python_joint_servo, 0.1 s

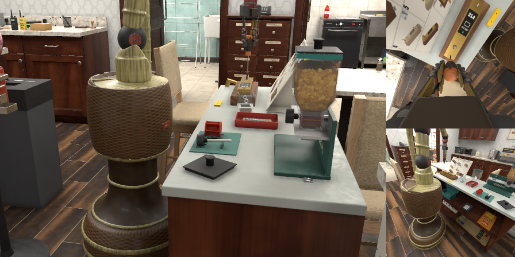R joints -49 8 24 84 0 63 90, 415 435 1008, 0 0 -100, -67 -74 0, 31. Torso joints 117. Base. Camera 1109 -1416 1241, -45 83 -33, 88 48 0
arm.servo_j([-0.847, 0.145, 0.416, 1.473, -0.001, 1.102, 1.579])
arm.gripper.move(0.031)
torso.move(0.117)
base.move(0.000, 0.000, 0.000)

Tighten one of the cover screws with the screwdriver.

arm.servo_j([-0.845, 0.144, 0.416, 1.475, -0.001, 1.103, 1.090])
arm.gripper.move(0.000)
